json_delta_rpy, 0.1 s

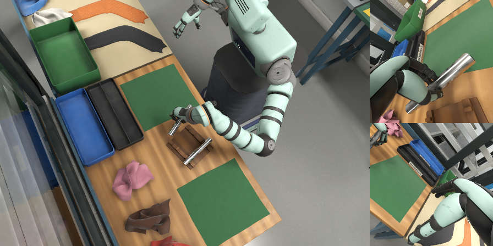R 427 -96 1044, 0 0 -100, 100 0 0, 81, tips 13 -10 103, 18 89 104, 3 90 105. L 601 176 883, 0 0 -100, -55 83 0, 16, tips 12 -25 104, 20 -52 106, 5 -54 105. Base. Camera 900 562 1938, -27 -31 -91, -87 49 8

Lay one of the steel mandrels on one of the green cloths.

{"left": {"position": {"x": -1.4, "y": -9.5, "z": 0.4}, "rotation": {"roll": 0.0, "pitch": 0.0, "yaw": 2.8}, "grip": 0.01}}
